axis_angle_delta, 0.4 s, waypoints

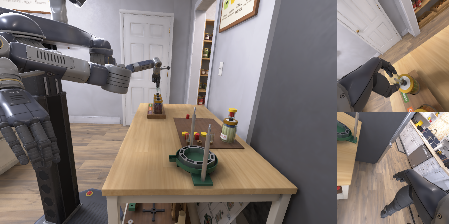R 321 -397 209, 0 0 -100, 96 -30 0, 96, tips 15 -12 123, 21 106 124, 4 106 125, -13 107 122, -28 104 102. L 262 776 216, 0 0 -100, 29 -96 0, 25, tips 16 -26 124, 24 -66 126, 7 -65 125, -10 -43 56, -22 -42 51. Base. Camera 661 -646 406, -19 94 -28, 98 21 5

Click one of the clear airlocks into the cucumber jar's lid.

right position: 0.0 0.0 0.0; thumb: 0.0 0.0 0.0
left position: -0.1 0.1 -0.4; rotation: -0.07 -1.00 -0.04 1.5; gripper: 1.2; thumb: 0.3 -3.4 -1.3; index: -0.3 1.9 -0.7; middle: -0.2 1.5 -0.6; ring: 0.0 0.0 0.0; little: 0.0 0.0 0.0
base: 0.0 0.0 0.0
